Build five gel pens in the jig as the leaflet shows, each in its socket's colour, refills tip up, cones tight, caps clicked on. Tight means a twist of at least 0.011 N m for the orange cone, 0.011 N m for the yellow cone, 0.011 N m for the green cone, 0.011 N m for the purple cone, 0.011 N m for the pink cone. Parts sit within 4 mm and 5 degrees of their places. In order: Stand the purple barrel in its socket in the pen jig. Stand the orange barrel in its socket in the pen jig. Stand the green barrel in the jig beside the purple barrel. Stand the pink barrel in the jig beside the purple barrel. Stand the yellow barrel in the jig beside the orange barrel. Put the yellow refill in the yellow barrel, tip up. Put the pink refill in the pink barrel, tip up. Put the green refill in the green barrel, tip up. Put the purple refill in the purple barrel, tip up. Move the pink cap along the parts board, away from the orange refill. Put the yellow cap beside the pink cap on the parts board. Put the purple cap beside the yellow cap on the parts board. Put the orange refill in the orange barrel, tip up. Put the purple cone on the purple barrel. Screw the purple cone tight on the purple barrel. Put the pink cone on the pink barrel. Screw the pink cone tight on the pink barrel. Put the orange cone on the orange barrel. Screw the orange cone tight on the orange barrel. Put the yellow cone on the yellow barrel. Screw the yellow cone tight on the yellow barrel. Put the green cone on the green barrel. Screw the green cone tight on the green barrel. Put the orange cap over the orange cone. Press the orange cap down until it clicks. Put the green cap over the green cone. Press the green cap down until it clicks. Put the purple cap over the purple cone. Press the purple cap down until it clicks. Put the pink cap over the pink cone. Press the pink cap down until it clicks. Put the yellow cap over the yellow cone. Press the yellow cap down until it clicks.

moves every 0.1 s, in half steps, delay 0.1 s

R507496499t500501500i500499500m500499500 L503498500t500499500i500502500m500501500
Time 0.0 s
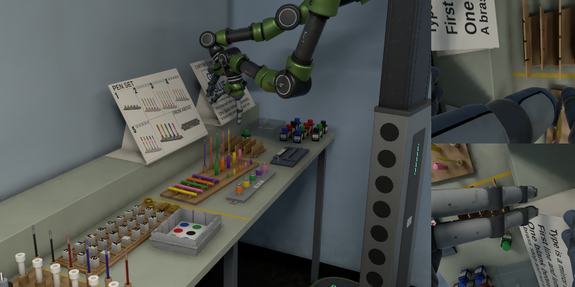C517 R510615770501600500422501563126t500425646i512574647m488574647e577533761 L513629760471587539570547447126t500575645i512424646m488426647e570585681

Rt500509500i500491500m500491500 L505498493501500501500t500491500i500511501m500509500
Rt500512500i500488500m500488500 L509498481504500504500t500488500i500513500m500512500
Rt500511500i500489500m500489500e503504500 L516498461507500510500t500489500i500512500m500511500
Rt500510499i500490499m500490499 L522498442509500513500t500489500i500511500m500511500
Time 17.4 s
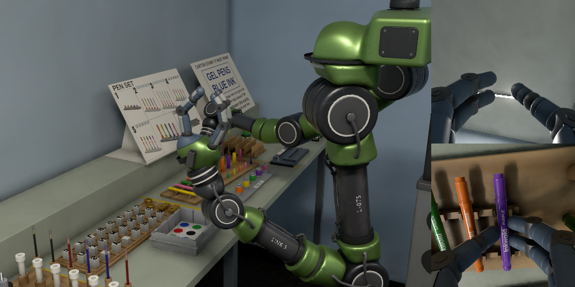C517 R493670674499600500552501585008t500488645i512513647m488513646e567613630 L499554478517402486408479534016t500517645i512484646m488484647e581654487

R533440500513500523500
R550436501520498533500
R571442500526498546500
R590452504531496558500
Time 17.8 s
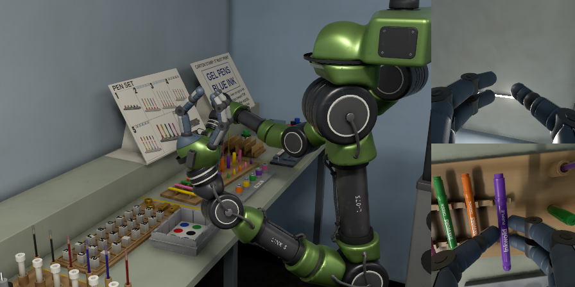C517 R497661674489599506552501585008t500488645i512513647m488513646e573623627 L499554478517402486408479534016t500517645i512484646m488484647e581654487

R605462505538496568500
R623468507546494586500
R641470506555494601500
R655472507560494610500
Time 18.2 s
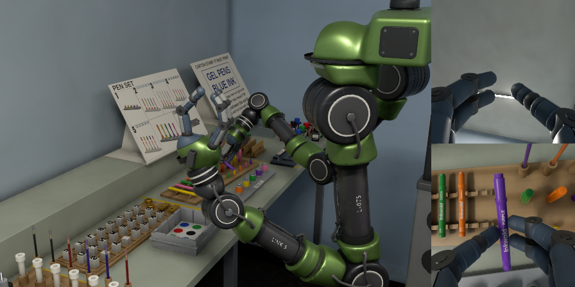C517 R512653676453585525550502587008t500488645i512513647m488513646e595642615 L499554478517403486408479534016t500517645i512484646m488484647e581654487

R657470508563496610500
R648472511555498599500
R634476513546500583500
R596492515531500558500
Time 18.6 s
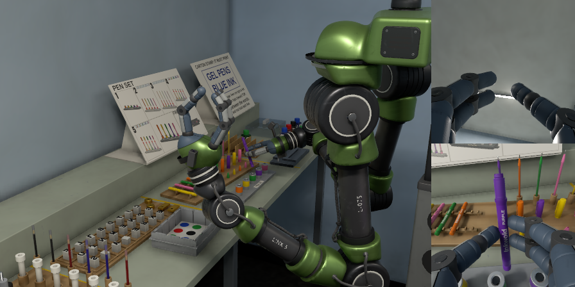C517 R536647677415531542545501589008t500488645i512513647m488513646e619654591 L500554478518403486408479534016t500517645i512484646m488484647e581654487

R553508516521502535500
R521512511511502517500
hold
R503502500
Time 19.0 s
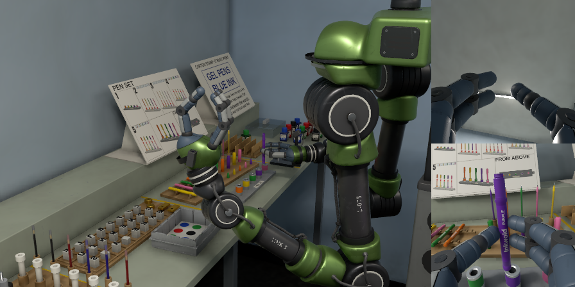C517 R548647680411501545545500589008t500488645i512513647m488513646e623655586 L499554478517402486408479534016t500517645i512484646m488484647e581654487

hold
hold
hold
R494510505500498500500
R488520511
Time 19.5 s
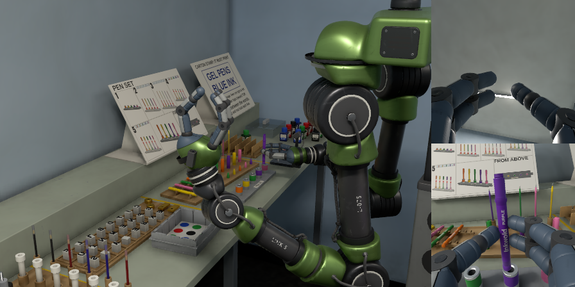C517 R548647680411500545545500589008t500488645i512513647m488513646e623655586 L499554478517402486408479534016t500517645i512484646m488484647e581654487

R482526513
R484526512503498500500
R488516508
R496508504
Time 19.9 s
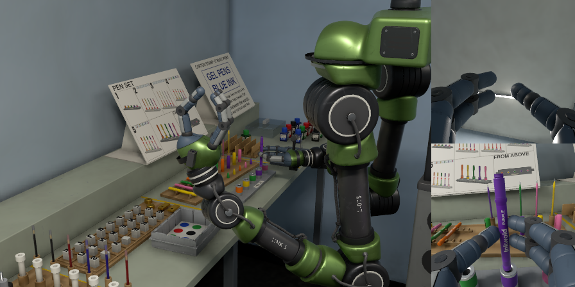C517 R545651682410500544544500590008t500488645i512513647m488513646e622655589 L499554478517402486408479534016t500517645i512484646m488484647e581654487

R500500500500500500500
hold
hold
R499500499500502500500
R497502500
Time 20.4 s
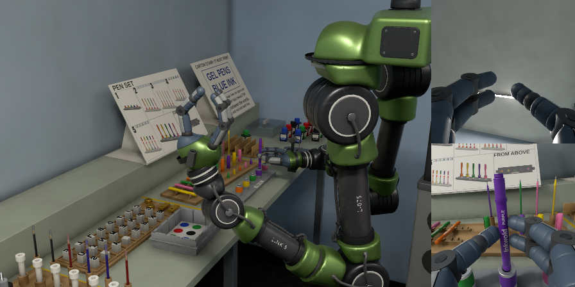C517 R545652683410500544544499590008t500488645i512513647m488513646e622655590 L499554478517402486408479534016t500517645i512484646m488484647e581654487

R494506500
R496506501
R497508500
R500506500
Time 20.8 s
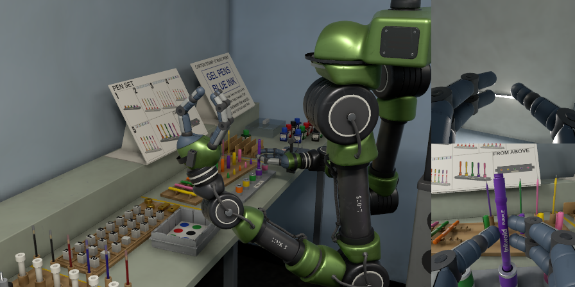C517 R544653683410500545545499590008t500488645i512513647m488513646e621655590 L499554478517402486408479534016t500517645i512484646m488484647e581654487

R501504499
R501502499
hold
hold
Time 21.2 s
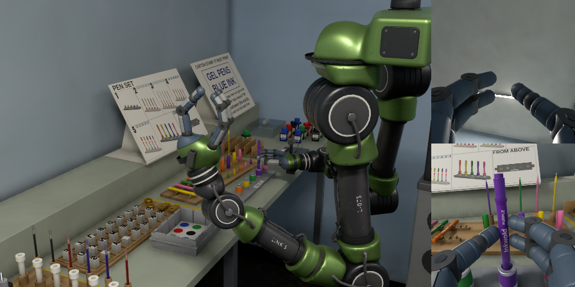C517 R544654683411500545545499589008t500488645i512513647m488513646e621655590 L499554478517402486408479534016t500517645i512484646m488484647e581654487

hold
R501506499501500501500
R501514499
R501524499
R501528499
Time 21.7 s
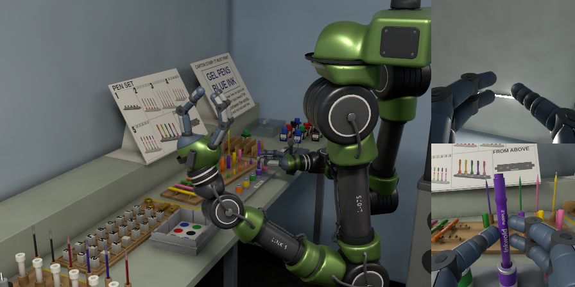C517 R544655683411499545545499589008t500488645i512513647m488513646e621655590 L499554478517402486408479534016t500517645i512484646m488484647e581654487

R501526499
R501522499
R501514499
R501508499
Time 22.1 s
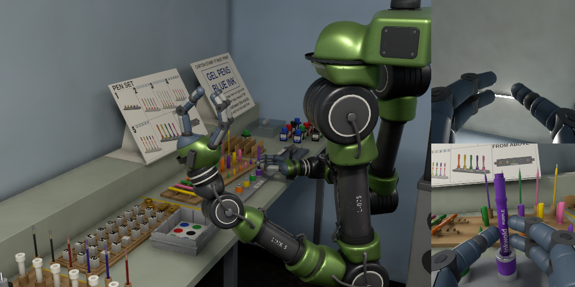C517 R544660683410499545545499589008t500488645i512513647m488513646e621655590 L499554478517402486408479534016t500517645i512484646m488484647e581654487

hold
hold
hold
Rt500502499
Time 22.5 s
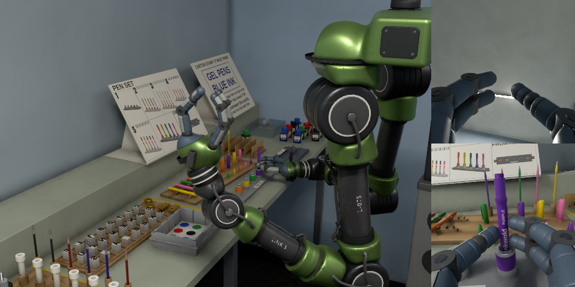C517 R544661683411499545545499589008t500488645i512513647m488513646e621655591 L499554478517402486408479534016t500517645i512484646m488484647e581654487

Rt500501500i500499500m500499500
Rt500499500i500501500m500501500
Rt500498500i500502500m500503500
Rt500497500i500504500m500504500
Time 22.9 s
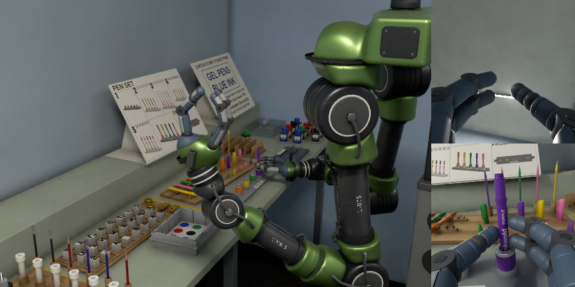C517 R544661683411499545545499589008t500488646i512513647m488513647e621655591 L499554478517402486408479534016t500517645i512484646m488484647e581654487

Ri500503500m500503500
Rt500497500i500501500m500501500
hold
Rt500498500
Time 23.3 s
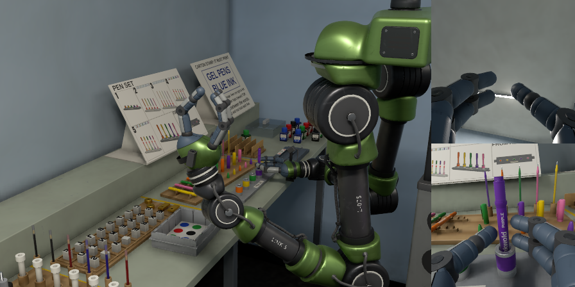C517 R544661683411499545545499589015t500485646i512517647m488516647e621655591 L499554478517402486408479534016t500517645i512484646m488484647e581654487

hold
R503496497
R519486488
R535470482497500497500
R536430480491502484500
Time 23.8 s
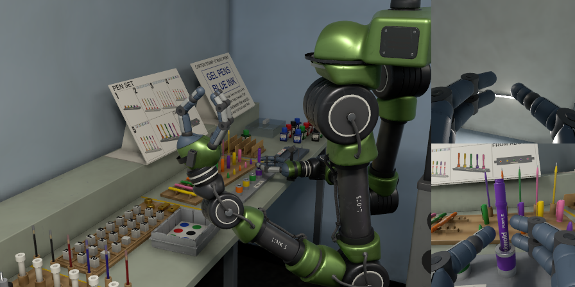C517 R545660683411499545545499589016t500483646i512516647m488516646e622655590 L499554478517402486408479534016t500517645i512484646m488484647e581654487

R522390485483502470500
R498360491474502454500
R472356490467502441500
R431392481462504432500
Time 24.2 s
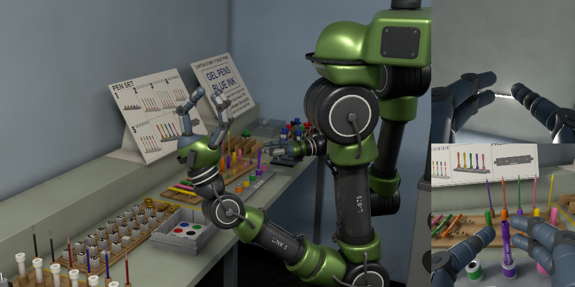C517 R548643680413520544545500589016t500483646i512516647m488516646e622655589 L500554478517403486408479534016t500517645i512484646m488484647e581654487

R395442474458506425500
R370498467454506420500
R361534467453506419500
R361556467453506419500
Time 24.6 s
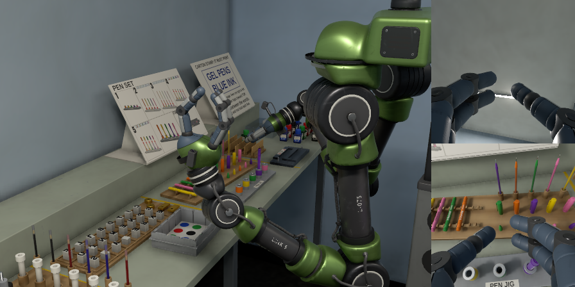C517 R531636676433565535548501588016t500483646i512516647m488516646e611650607 L499554478517402486408479534016t500517645i512484646m488484647e581654487

R361564467455506419500
R364566467458504425500
R367566467462504432500
R377564469469502442500
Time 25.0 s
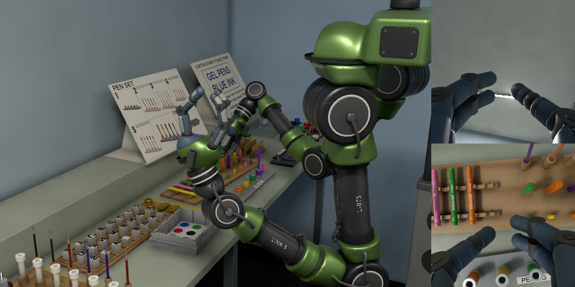C517 R508648671472595515551501586016t500483646i512516647m488516646e587636620 L499554478517402486408479534016t500517645i512484646m488484647e581654487

R387560471474502454500
R416556477483502470500
R448554485491502484500
R480540493
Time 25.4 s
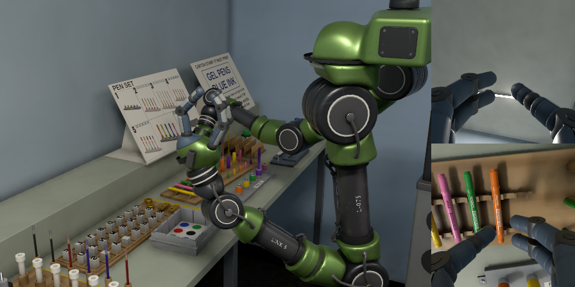C517 R491657667497600501552500585016t500483646i512516647m488516646e567617626 L499554478517402486408479534016t500517645i512484646m488484647e581654487

R496522498
hold
hold
hold
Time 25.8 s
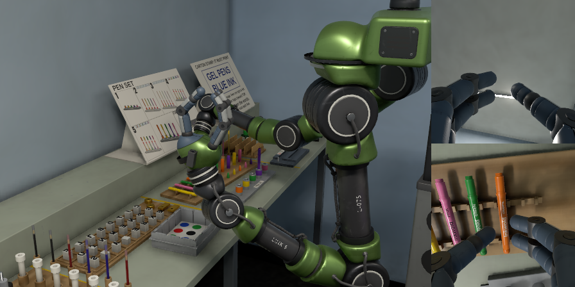C517 R489662666500600500553500585016t500483646i512516647m488516646e565615626 L500554478517402486408479534016t500517645i512484646m488484647e581654487

R503516500
R503532500
R503542500
R503540500500498500500
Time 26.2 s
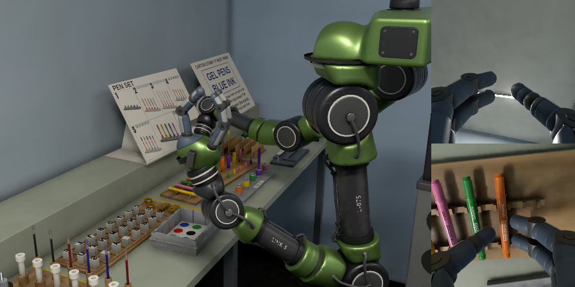C517 R489665666500600500553500585016t500483646i512516647m488516646e565615626 L499554478517402486408479534016t500517645i512484646m488484647e581654487

R503526500
hold
R501502499
hold
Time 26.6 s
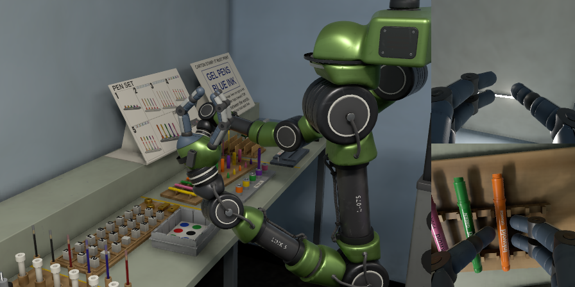C517 R489670666500600500552500585016t500483646i512516647m488516646e565615626 L499554478517402486408479534016t500517645i512484646m488484647e581654487

hold
Rt500505500i500495500m500495500
hold
Rt500505500i500495500
Rt500506500i500494500m500495500
Rt500502499i500499499m500499499
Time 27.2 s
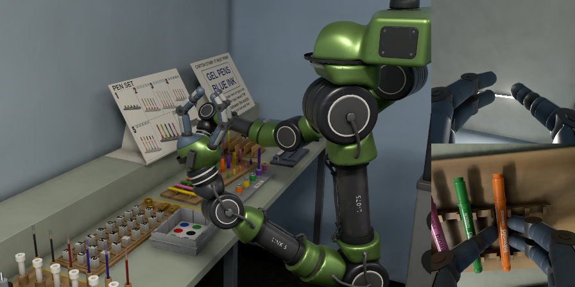C517 R489670666500600500552500585009t500486646i512513647m488513647e565615626 L499554478517402486408479534016t500517645i512484646m488484647e581654487

Rt500503498i500497498m500498499
Rt500503498
Ri500497499
R501490499503500503500
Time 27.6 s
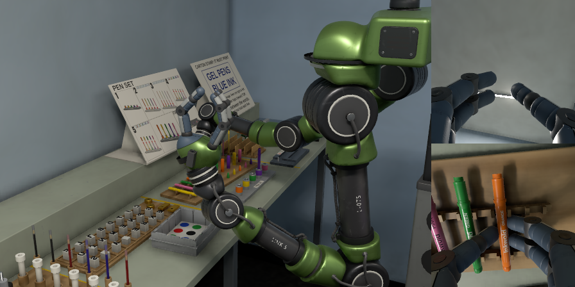C517 R489670666500600500552500585008t500487645i512512647m488512647e565615626 L499554478517402486408479534016t500517645i512484646m488484647e581654487

R501474499505500509500
R507462496512498522500
R514458492522496539500
R522458488529492552500
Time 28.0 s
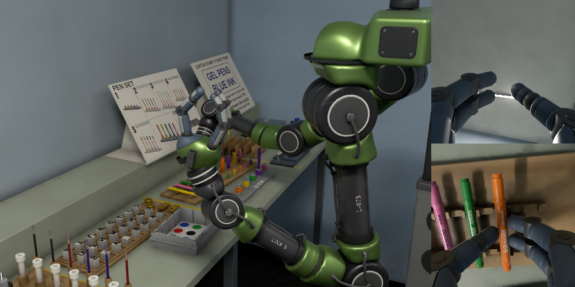C517 R489666666492600504552500586008t500487645i512512647m488512647e567619625 L499554478517402486408479534016t500517645i512484646m488484647e581654487

R536458478535488568500
R554458467538484579500
R573462455541480590500
R592464443544480598500
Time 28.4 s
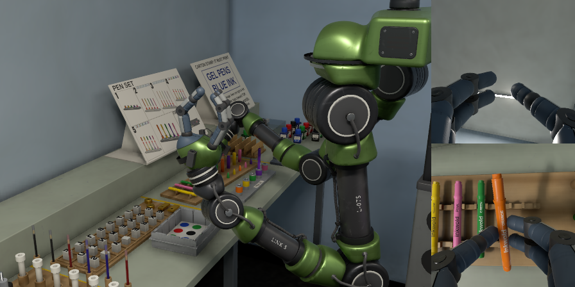C517 R494659663454586521545502589008t500487645i512512647m488512647e584638614 L499554478517403486408479534016t500517645i512484646m488484647e581654487

R606470432545482605500
R618474424545492602500
R621476422543504597500
R614478426536514581500
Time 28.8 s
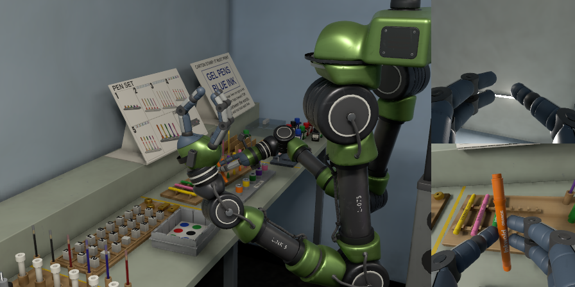C517 R510653652414540532535501593008t500487645i512512647m488512647e613654590 L500554478517403486408479534016t500517645i512484646m488484647e581654487

R600484435530518562500
R567498458520516539500
R532514479512512522500
R507516496505506512500
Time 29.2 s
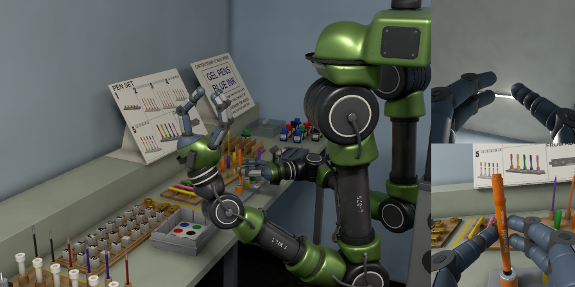C517 R525650642410503543543500590008t500487645i512512647m488512647e633655566 L500554478517403486408479534016t500517645i512484646m488484647e581654487

R500512500
hold
R501500499
hold
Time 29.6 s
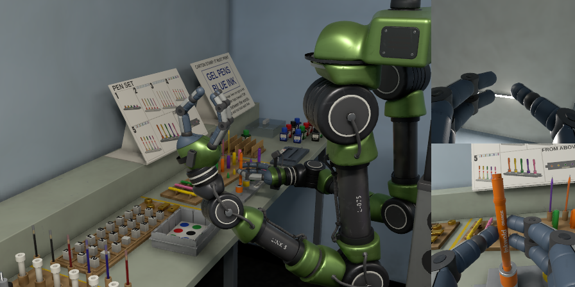C517 R525652642411500545545500589008t500487645i512512647m488512647e634654564 L499554478517402486408479534016t500517645i512484646m488484647e581654487

hold
R499502501
R496504504497500500500
R494506505
R494506505
R497508503
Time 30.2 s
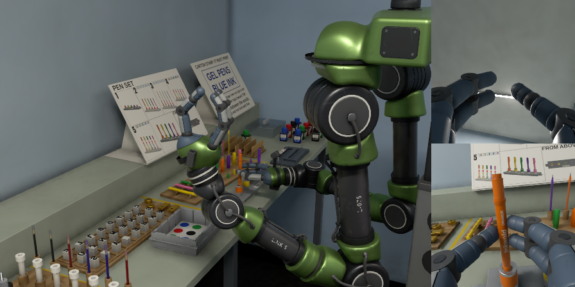C517 R524653643411500545545501589008t500487645i512512647m488512647e634654564 L499554478517402486408479534016t500517645i512484646m488484647e581654487

R500508500
R501508499
hold
hold
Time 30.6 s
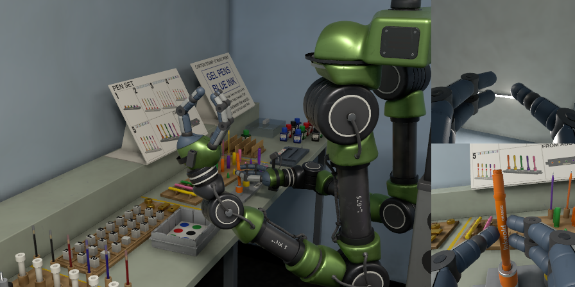C517 R524654643411500545545501589007t500488645i512512647m488512647e633654565 L499554478517402486408479534016t500517645i512484646m488484647e581654487

hold
R501496499
R503494500
R503490500m500497499
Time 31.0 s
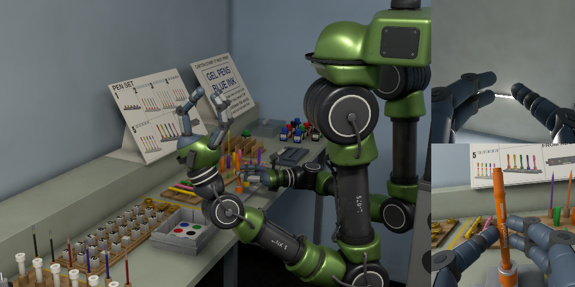C517 R524654643411500545545501589007t500488645i512512647m488512647e633654565 L499554478517402486408479534016t500517645i512484646m488484647e581654487

R503488500
R501490499
hold
hold
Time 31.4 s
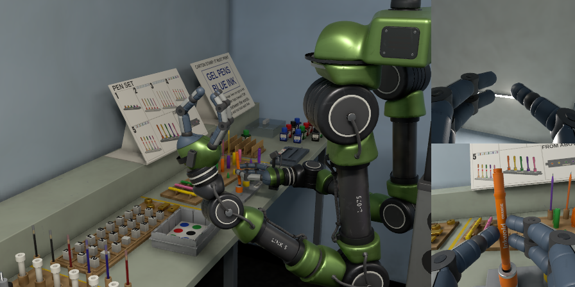C517 R524653643411501545545501589007t500488645i512512647m488512647e633654565 L499554478517402486408479534016t500517645i512484646m488484647e581654487

hold
R504502499504500504500
R504504499510500507500
R503508500
R500506500
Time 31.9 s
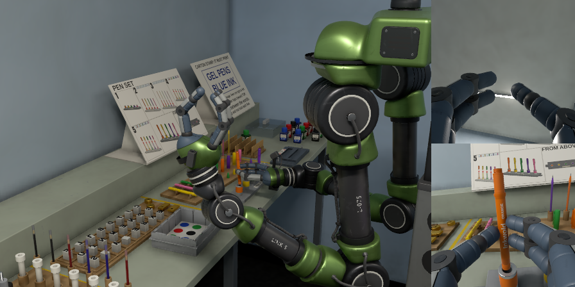C517 R524653643411498545545500589007t500488645i512512647m488512647e634654565 L499554478517402486408479534016t500517645i512484646m488484647e581654487

R496506501501498501500
R496506501
R497508500
R500508500
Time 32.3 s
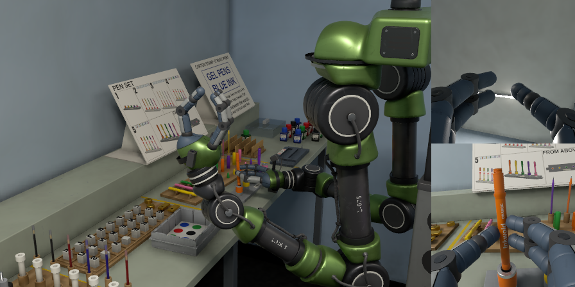C517 R523654643410496544544499590007t500488645i512512647m488512647e633655566 L499554478517402486408479534016t500517645i512484646m488484647e581654487

R501506499
hold
hold
hold
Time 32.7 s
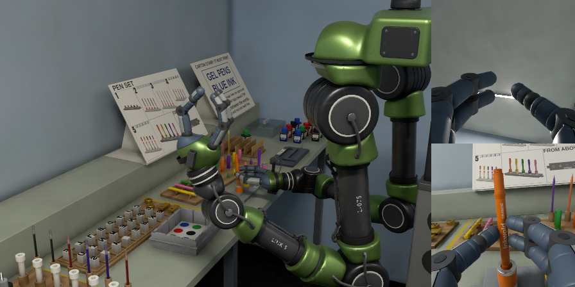C517 R523656643410496544544499590007t500488645i512512647m488512647e633655566 L499554478517402486408479534016t500517645i512484646m488484647e581654487

R503506500
R503514500500502500500
R503522500
R501524499
R501522499
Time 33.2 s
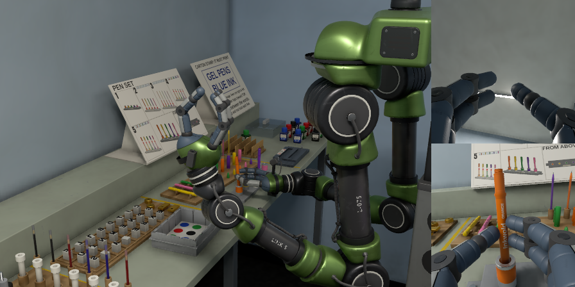C517 R523657643411496545545499589007t500488645i512512647m488512647e633655566 L499554478517402486408479534016t500517645i512484646m488484647e581654487

R501518499
R501514499
R500512500
hold
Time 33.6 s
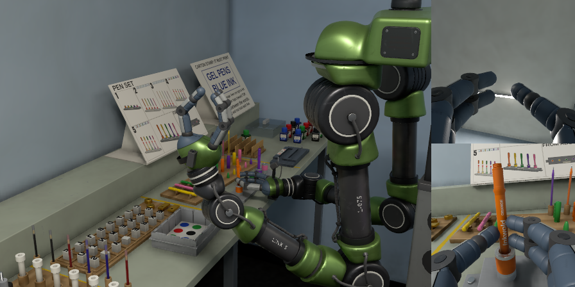C517 R524661643411495545545499589007t500488645i512512647m488512647e633655566 L500554478517403486408479534016t500517645i512484646m488484647e581654487

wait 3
R500500500t500501500i500499500m500498500
Rt500499500i500499500m500499500
Rt500498500i500502500m500502500
Rt500497500i500503500m500503500
Rt500497500i500504500m500504500
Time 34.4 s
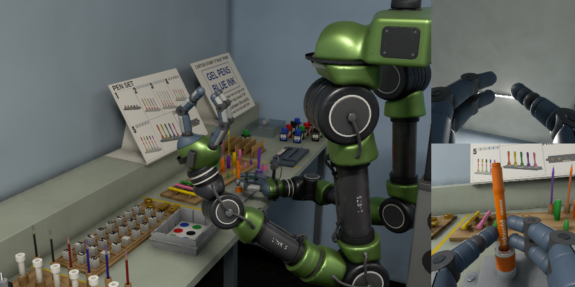C517 R524662643411496545545499589009t500486646i512512647m488513647e633655566 L499554478517402486408479534016t500517645i512484646m488484647e581654487

hold
Rt500498500m500501500
hold
hold
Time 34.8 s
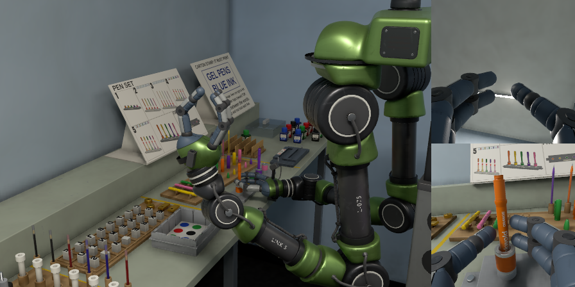C517 R523662643411496545545499589015t500484646i512516647m488516647e633655566 L499554478517402486408479534016t500517645i512484646m488484647e581654487

R501496499
R512490495
R528480486499500499500
R536452483492500488500
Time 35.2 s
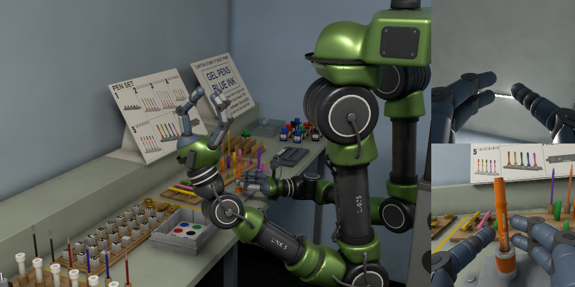C517 R524661643411496545545499589016t500483646i512516647m488516647e633654565 L499554478517402486408479534016t500517645i512484646m488484647e581654487

R529410484484500471500
R510376493475502455500
R490362504467504441500
R470376514462506432500
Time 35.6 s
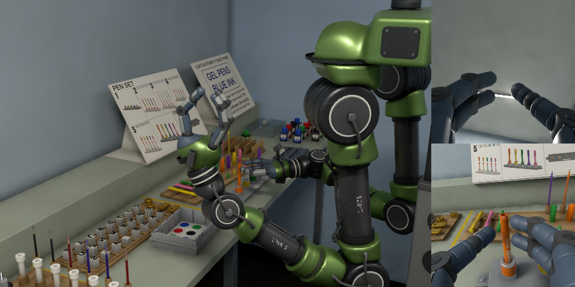C517 R528646641412516544544499590016t500483646i512516647m488516647e635654562 L500554478517403486408479534016t500517645i512484646m488484647e581654487

R438422530455506422500
R406474543451508414500
R385522552447508407500
R378552550446508406500
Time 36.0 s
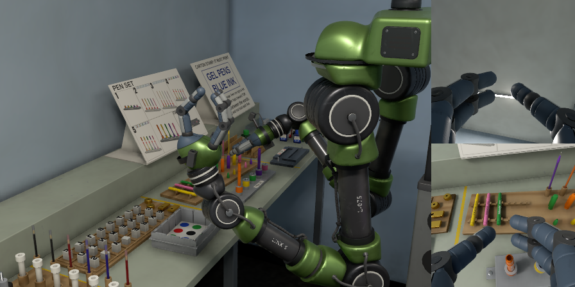C517 R517636646431562536547501588016t500483646i512516647m488516647e615655587 L500554478517402486408479534016t500517645i512484646m488484647e581654487

R386562545450506413500
R396562538458504425500
R408560536465504435500
R416556533471504448500
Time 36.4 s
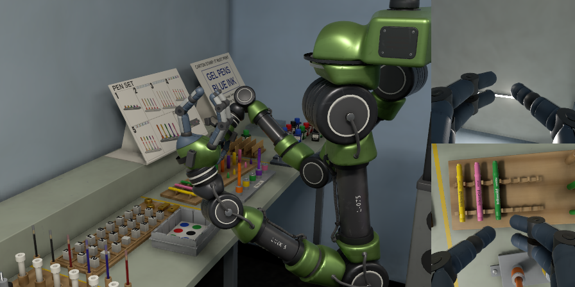C517 R498648653472595515551501586016t500483646i512516647m488516647e584639611 L499554478517402486408479534016t500517645i512484646m488484647e581654487

R422554531475502458500
R435554524483502470500
R455554516488502481500
R477548507
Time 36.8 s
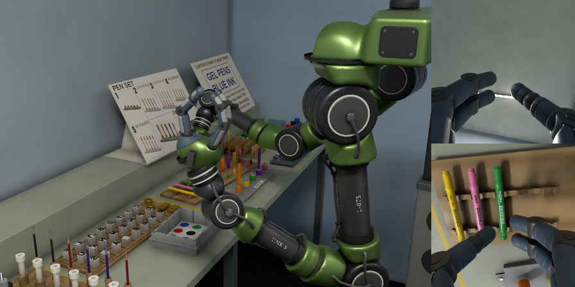C517 R486657658498600501552500585016t500483646i512516647m488516647e566620621 L499554478517402486408479534016t500517645i512484646m488484647e581654487

R493532504499500499500
hold
hold
hold
